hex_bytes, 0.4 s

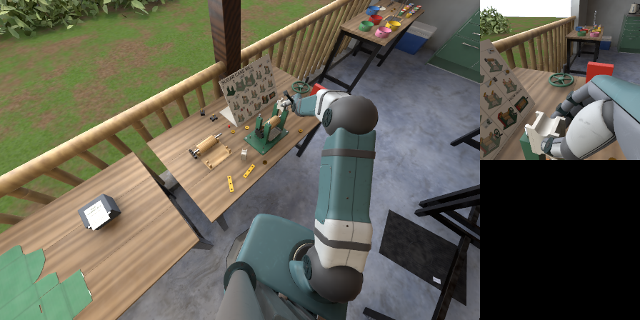R 248 641 717, -45 75 49, 73 -1 69, 24, tips 15 27 124, 21 65 125, 4 66 125. Base. Head 26 61. Camera 1623, 0 87 49, 100 0 0

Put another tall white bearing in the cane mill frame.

7D4801833800800800E78800800800800800800800800800800800800800800
